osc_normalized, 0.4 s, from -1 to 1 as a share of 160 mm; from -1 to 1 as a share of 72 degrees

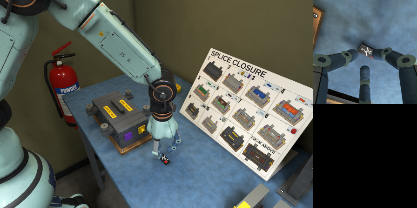R 394 -234 48, 0 1 -100, 0 -100 -1, 27, tips 0 -21 146, 19 11 146, -19 11 146. Base. Camera 121 -600 581, 46 66 -60, 81 -59 -2

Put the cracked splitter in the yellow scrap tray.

[0.007, 0.005, -0.098, 0.000, 0.000, 0.000, 0.62, 0.000, 0.000, 0.000, 0.000, 0.000, 0.000, 0.000, 0.000, 0.000, 0.000, 0.000, 0.000]
